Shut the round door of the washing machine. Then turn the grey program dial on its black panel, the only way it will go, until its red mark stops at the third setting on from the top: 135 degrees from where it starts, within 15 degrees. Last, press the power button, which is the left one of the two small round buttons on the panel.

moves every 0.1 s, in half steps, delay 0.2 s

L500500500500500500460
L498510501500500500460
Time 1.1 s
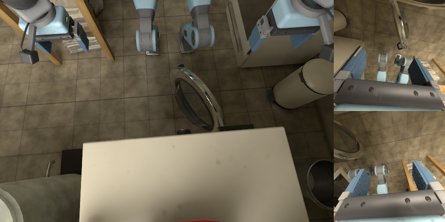C575 R426603327500600500400500492094e356571398 L561588320500600500400500492094e629555392

R500500500 L497526503499500502460
L494550508498500507460
L491574513496500509460
L490588517496500509460e527542509
L489596522497500511471e528542511
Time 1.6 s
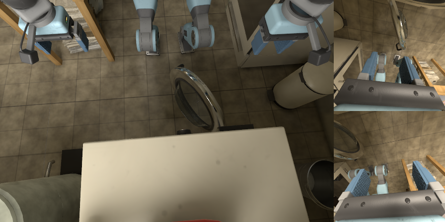C575 R426603327500600500400500492094e356571398 L560596321497600499400497492039e631559392

L489598528495500512500
L488598532495500512500
L488596532495500512500
L487596535497500511500
L487594537497500511500e518548514
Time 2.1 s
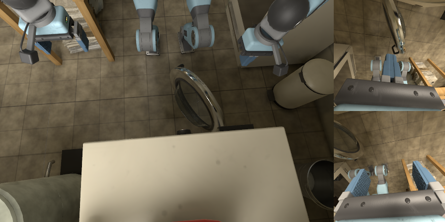C575 R426603327500600500400500492094e356571398 L557620327488599495401487492000e639572395

L485594537495500512500e519542515
L484594540495500512500
L482594540497500513500
L480594539497500513500
L477592538495500512500e503548510
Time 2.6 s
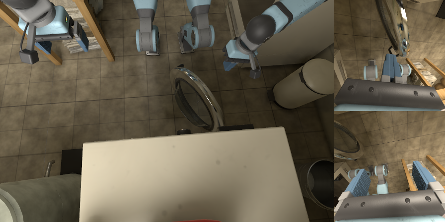C575 R426603327500600500400500492094e356571398 L553649338476597490403475493000e644586399

L468590536495500512500
L459588530495500512500
L449578518495500512500
L436560501494500510500
L434536485492500508500e454532476
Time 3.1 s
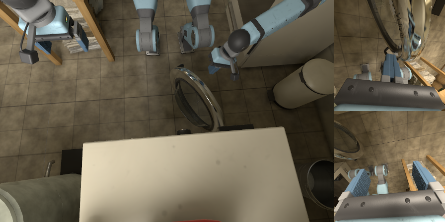C575 R426603327500600500400500492094e356571398 L543674347465593486407464494000e644601401

L437516476488500510500e458520476
L441504469486498508500
L439502461481496507500
L437502451477496506500
L434502444474494505500
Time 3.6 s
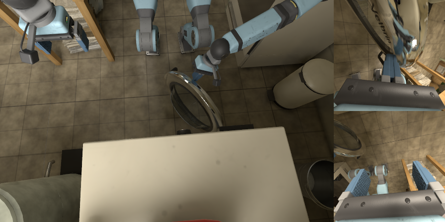C575 R426603327500600500400500492094e356571398 L526682342458588477410456497000e632610396

L432502436472494504500e435524477
L434502427469492500500e430524478
L439500422468492497500e424528480
L444502420469490494500e423528484
L452502416469490492500e419524485
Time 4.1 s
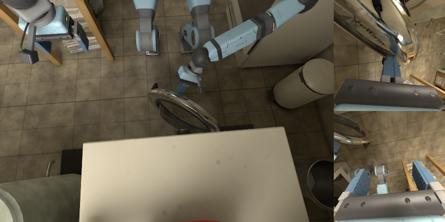C575 R426603327500600500400500492094e356571398 L508682324458578453411455504000e616617389

L457500414470490490500e418520488
L467500418472488487500e418516490
L475500424473488487500e423510492
L483500432477490486500
L487500437482490486500
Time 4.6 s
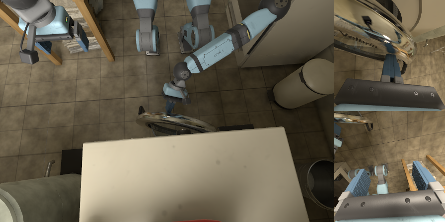C575 R426603327500600500400500492094e356571398 L496683301470565430407465507000e593623385

L491500446484492488500
L495500454487492489500
L499500461489492491500
L499498467491494490500
L500498471493496491500
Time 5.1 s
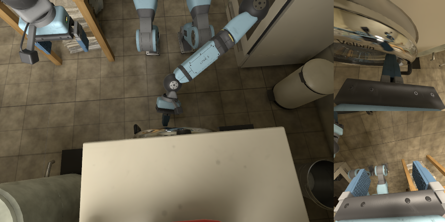C575 R426603327500600500400500492094e356571398 L494683287482557420403476505000e576624384

L500500477495496495500e468492498
L500500485497496497500
hold
hold
R504508493496500499460 L501490504494500500540
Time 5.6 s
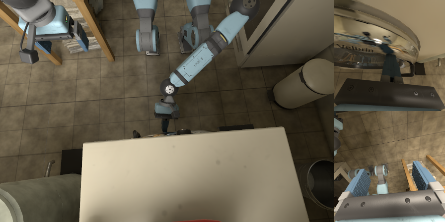C575 R426603327500600500400500492094e356571398 L493683281489553416402482501000e567623384

R513516486489500499460 L503480518487498499540
R521528478481500499460 L510462535484494500540
R526538468473500499460 L520440542478490502540
R530544460468500498460 L529422538471490502534e564490492
R534548457468500497474 L533412528469488500500e558480492
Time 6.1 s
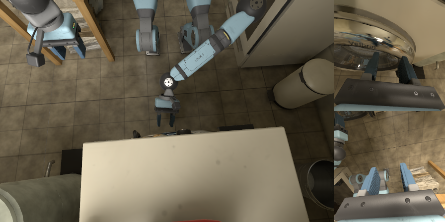C575 R429608323501599489400500492036e357572397 L495677286492545411402482500053e573624384

R536548457466500497500 L539406512467488501500e548476493
R536548457464500498500 L541406497467488501500e538476494
R536546459464500498500 L542414474469488500500e521476492
R534548459466500497500 L538424452469488500500e504478493
R534548457466500497500 L529448440475490501500e483484492
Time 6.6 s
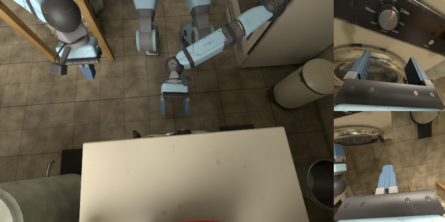C575 R439621312503591459400500492000e359578394 L504653291502517401402481495077e588619382

R536548457464500498500 L516472439482494501500e469488492
R534546457464500498500 L508490446
R534546459466498497500 L504498455
R531542462468498498500 L504500463
R530538467470500498500 L501500473
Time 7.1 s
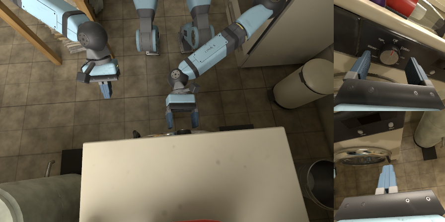C575 R448634300505573432400500492000e364587389 L510643275508500400402479492077e583615380

R522528473477500498500 L501500487
R516518483485500498500
R506508492 L500500500
R501502498496500499500
R500500500498500501500
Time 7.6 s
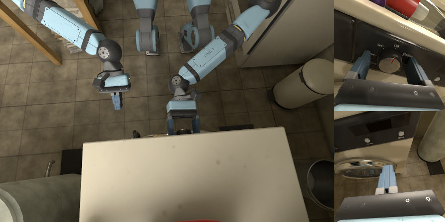C575 R455642293507558419400500491000e370596386 L511643271508500400402479492077e579615380

hold
L502500499500500500460
L500500500500500500460
L500500500500500500460
L500500500500500500460
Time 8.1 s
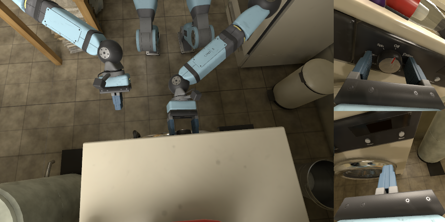C575 R455642293507557418400500492000e370597386 L511643270508500400402479492061e579615380

L500500500499500498490
L500502500501500481490
L500502500502500462490e496482493
L500502500504500439500
L500502500505500420500e493466490
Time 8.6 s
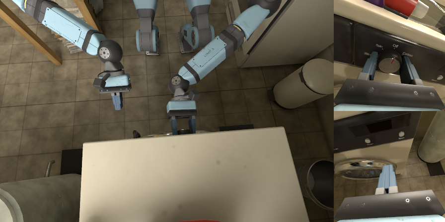C575 R455642293507557418400500492000e370597386 L511643270508500400401489492050e579614380

L500502500505500413500
L500502500507500413500e489462489
L500502500507500413500
L500502500507500413500
L500502500507500413500e483466492
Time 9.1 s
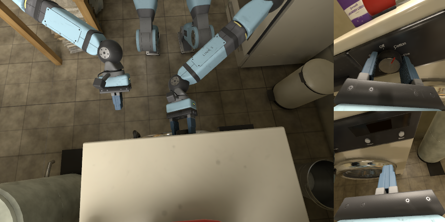C575 R455642293507557418400500492000e370597386 L511643270508500400421561494050e577605377

L500502500507500413500
L500502500507500413500e478462494
L500502500505500413500e482474497
L500502500507500413500e496494499
L500502500505500415500e500502500
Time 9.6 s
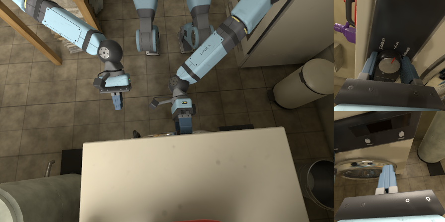C575 R455641293507557418400500492000e370597386 L511643270508500400485599499050e572595375

L500502500504500432500
L500502500503500451500e504508501
L500502500501500473500
hold
L500502500500500500500
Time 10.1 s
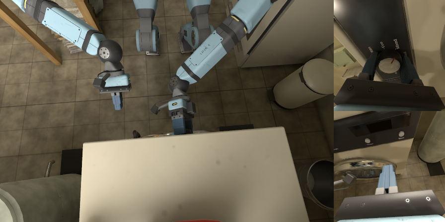C575 R455642293507557418400500492000e370597386 L511643270508500400553585505050e572594375

hold
L500502500501500502527
hold
hold
hold
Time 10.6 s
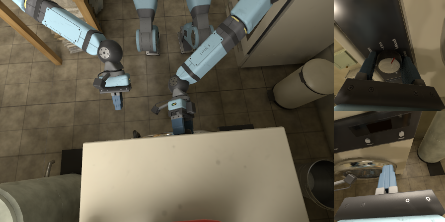C575 R455642293507557418400500492000e370597386 L511643270508500400555584505067e572595375

R501500498 L501498502
R512506490 L500498515
R524514483 L498498532
R539522470 L501498556
R550528457 L504496574
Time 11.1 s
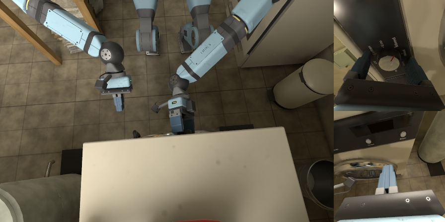C575 R457643292507557418400500491000e371597385 L511643273508500400554584505077e573594375

R553528446 L512492582e549472499
R549526438 L522488585e549470499
R536518442 L533484580
R521510448 L538484568
R510502460 L534484549
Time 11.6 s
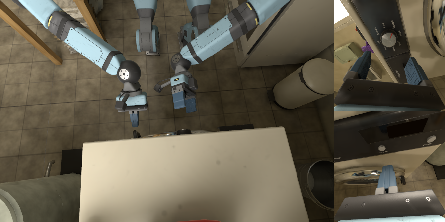C575 R468649280507557418400500492000e387601376 L513641292508501400554584505077e586588375

R502498470 L525488530
R500498479 L512494513
R500500484 L505498503
hold
R499500498
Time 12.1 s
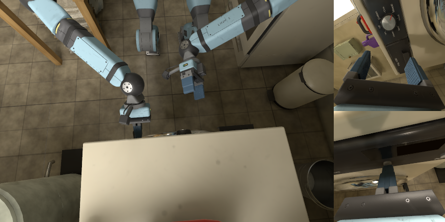C575 R472650270507558418400500492000e395602372 L520638304508501400554584505077e597584376

R498500515
R498500532
R499500525
hold
hold
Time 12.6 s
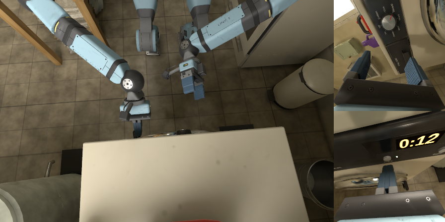C575 R471650273507557418400500492000e394602373 L520638304508500400554584505077e597584376

hold
R496496514500500500540
R492490531500500500540
R485482552500500500540
R480478570500500500540
R478476577500500500540
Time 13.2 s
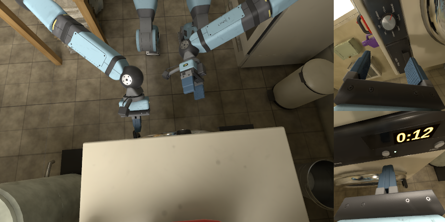C575 R470649277507557418400500492000e390602375 L520638304508500400554584505077e597584376

R477478575500500500540
R483484559500500500534
R490490538
R495496518
hold
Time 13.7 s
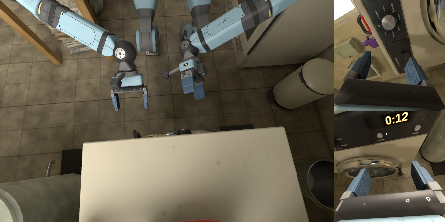C575 R465644295507557418400500491090e376599382 L520638304508500400554584505077e597584376

R500500500
hold
hold
hold
hold
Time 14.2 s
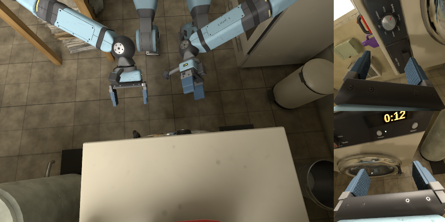C575 R464643298507557418400500491094e374599383 L520638304508500400554584505077e597584376

hold
hold
hold
hold
hold
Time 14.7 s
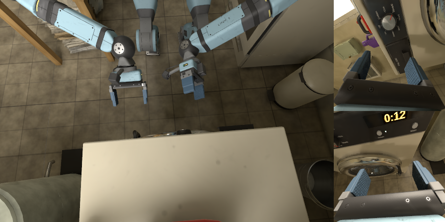C575 R464643298507557418400500491094e375599383 L520638304508500400554584505077e597584376

done
